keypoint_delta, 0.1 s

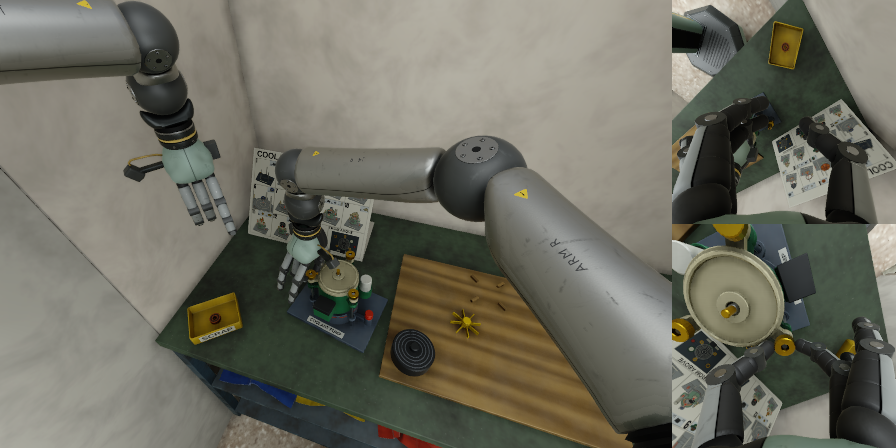R -61 606 433, -1 100 -1, -70 -1 -72, 22, tips 0 -20 144, 23 82 144, 0 20 146, -23 77 146. L -259 401 446, 0 100 0, -51 0 86, 35, tips 0 27 145, 23 -26 146, 0 -26 146, -23 -103 129. Base. Head -1 45. Camera 1626, 0 71 70, 100 0 0

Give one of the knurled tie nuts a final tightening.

R500500500504500502497500496t500498500i500500500m500500499r500500500 L500500500500500500500500500t500500500i500500500m500500500r500500500 B500500500
